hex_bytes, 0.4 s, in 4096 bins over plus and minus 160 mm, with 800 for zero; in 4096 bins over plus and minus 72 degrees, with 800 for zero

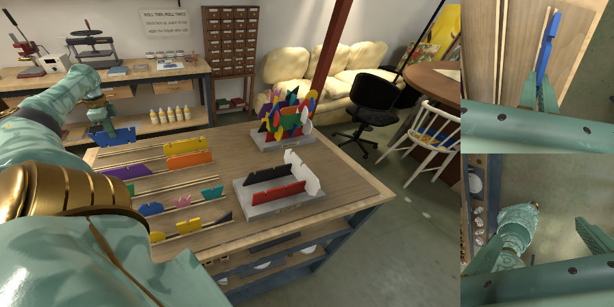R 413 230 -88, 0 100 0, 69 0 -72, 110. L -464 401 583, 0 100 1, -30 -1 95, 6. Base. Head 46 41. Camera 523, 0 66 76, 100 0 0

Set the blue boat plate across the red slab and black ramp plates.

80080080080080080000047F5976838028018E0FFF800800800800800
